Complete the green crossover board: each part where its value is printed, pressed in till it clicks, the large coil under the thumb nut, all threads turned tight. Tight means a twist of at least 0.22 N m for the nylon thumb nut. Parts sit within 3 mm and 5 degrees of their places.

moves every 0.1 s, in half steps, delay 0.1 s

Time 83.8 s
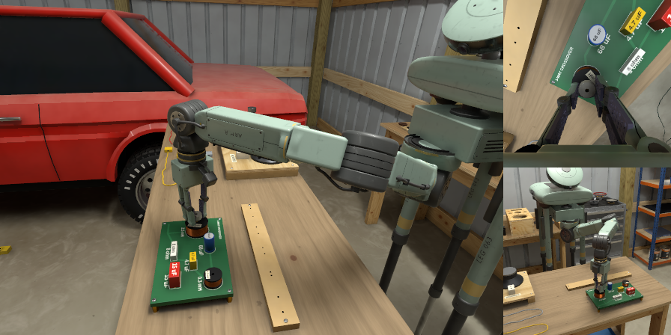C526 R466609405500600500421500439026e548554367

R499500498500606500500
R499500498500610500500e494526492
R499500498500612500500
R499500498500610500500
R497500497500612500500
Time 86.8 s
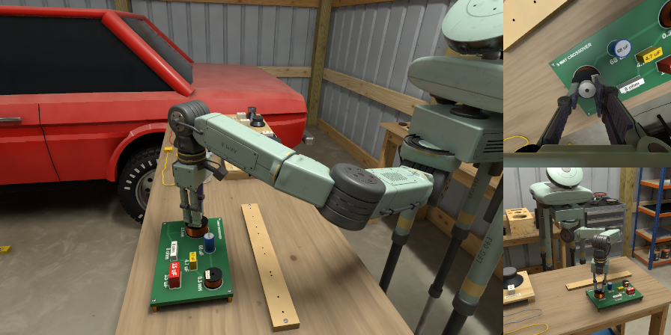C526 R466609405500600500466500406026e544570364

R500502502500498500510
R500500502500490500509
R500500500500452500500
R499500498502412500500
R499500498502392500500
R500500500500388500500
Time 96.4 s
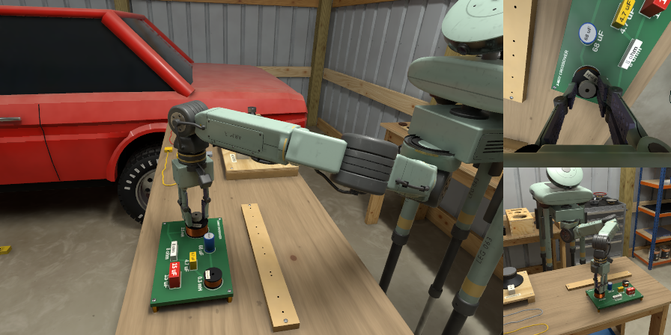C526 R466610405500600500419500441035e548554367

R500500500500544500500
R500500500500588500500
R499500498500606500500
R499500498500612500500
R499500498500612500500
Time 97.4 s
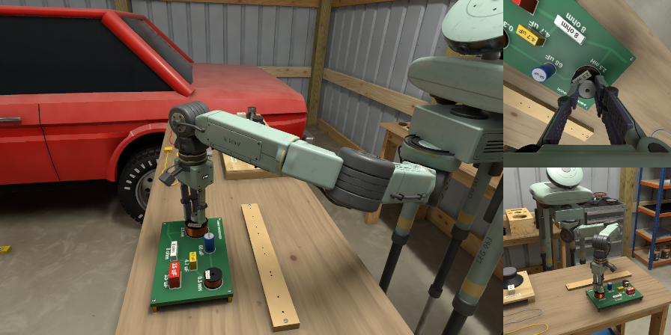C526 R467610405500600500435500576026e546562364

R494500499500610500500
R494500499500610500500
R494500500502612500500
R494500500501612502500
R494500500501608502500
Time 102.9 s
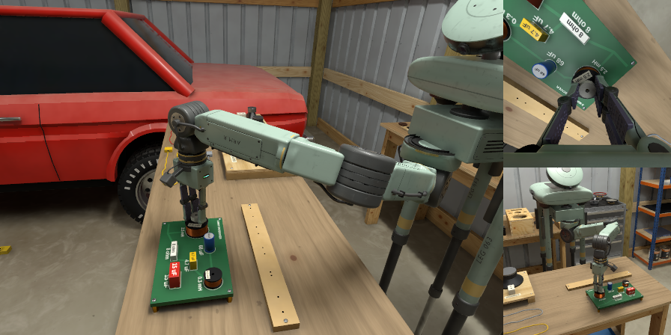C526 R467610405500600500428500570026e546560365

R496500499502608500500
R496500499502608500500
R496500501502610500500
R496500501502608500500
R496500501502612500500
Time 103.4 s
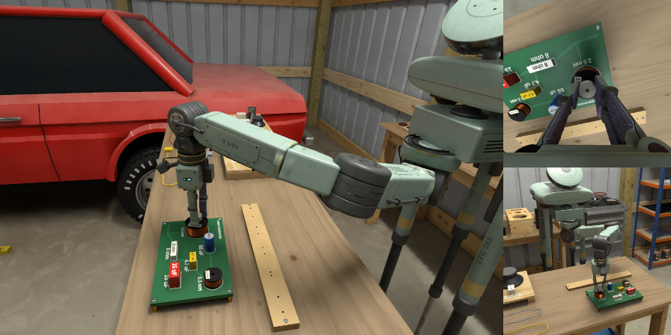C526 R467610405501600500521500598025e545564364

R496500501502610500500
R496500501502608500500
R495500503502610500500
R497500503502610500500
R497500503502608500500
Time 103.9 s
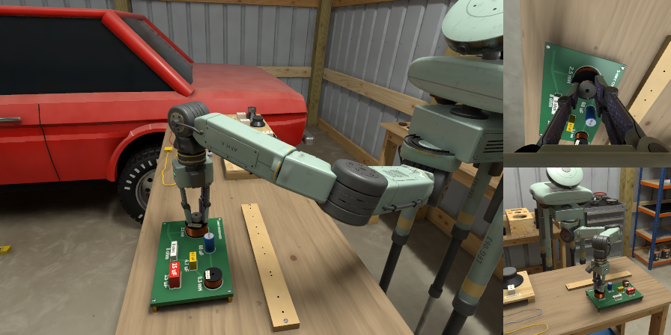C526 R466610405500600499594500533025e544568364

R497500503502612499500e500498502
R497500503502610499500
R497500503502604500500
R498500501502578500500
R498500501500550500500
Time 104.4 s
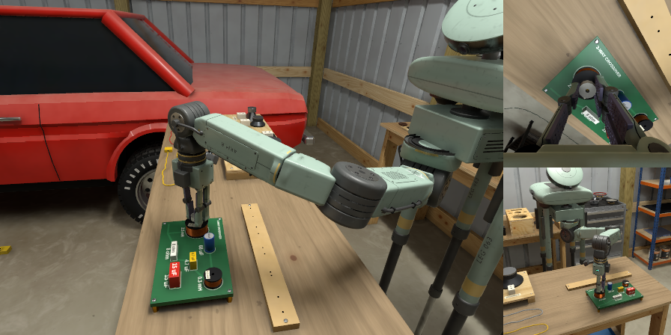C526 R466610405500600500580500440025e544569364

R498500501500524500500
hold
hold
R500500502500526500500
R500500502500546500500
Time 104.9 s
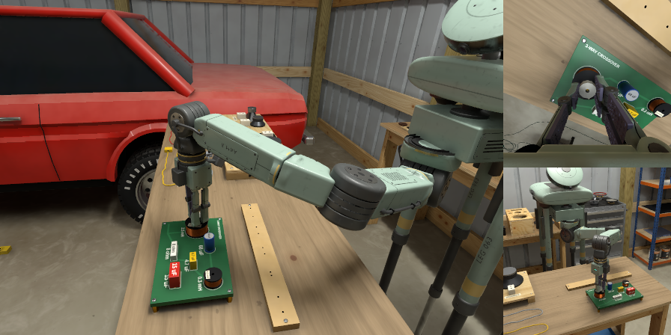C526 R466610405500600500565500424025e544569364

R500500502500536500500
hold
R498500501
R498500501502502500500
R498500501502502500512
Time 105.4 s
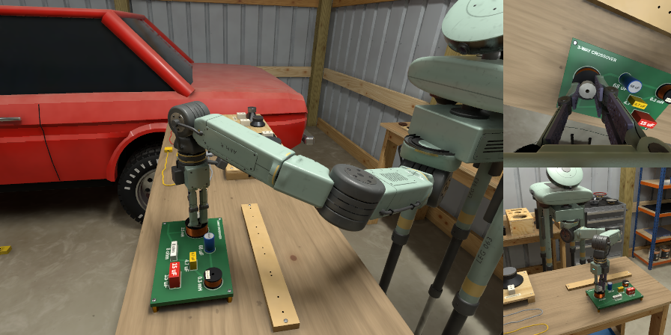C526 R466610405500600499548499412025e543570364

hold
hold
hold
R500498500500500500534
R500482500
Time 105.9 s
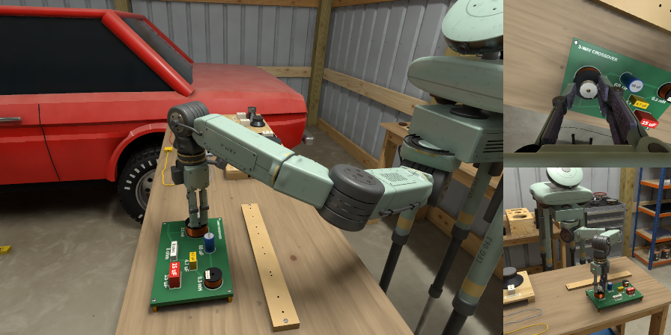C526 R466610405500600500547500412039e543570364

R502460500
R514434501
R532418504500500500540
R561428505500500500540
R587448507500500500540
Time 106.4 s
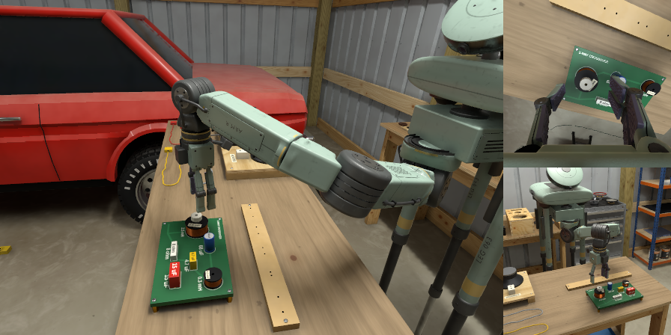C526 R471595406500600500547500412078e545564365

R599464508500500500537
R601468509500500498500
R598470510e554480464
R593472509
R573478506
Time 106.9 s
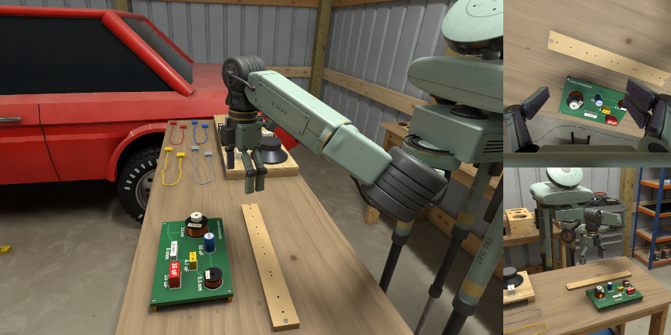C526 R497585409499600500547500412120e559557354

R549486504
R524494502
hold
hold
hold
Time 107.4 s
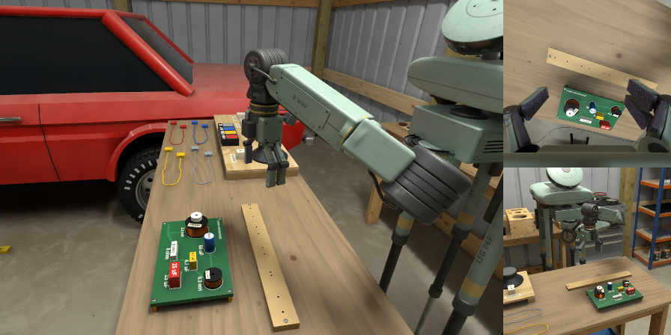C526 R506583409500600500547500412120e565556350

hold
hold
hold
hold
hold
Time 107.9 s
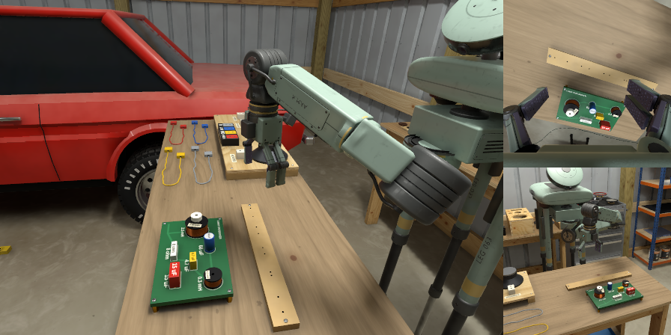C526 R506583409500600500547500412120e565556350

hold
hold
hold
hold
hold
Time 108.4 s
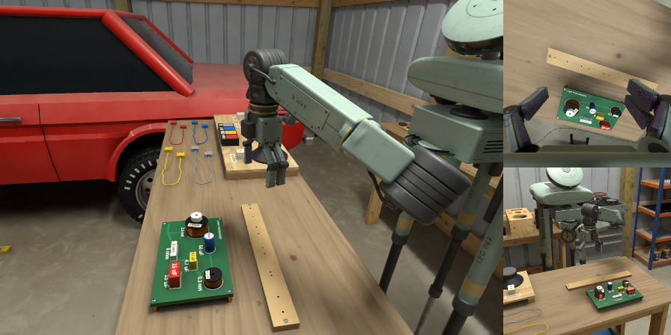C526 R506583409500600500547500412120e565556350

done
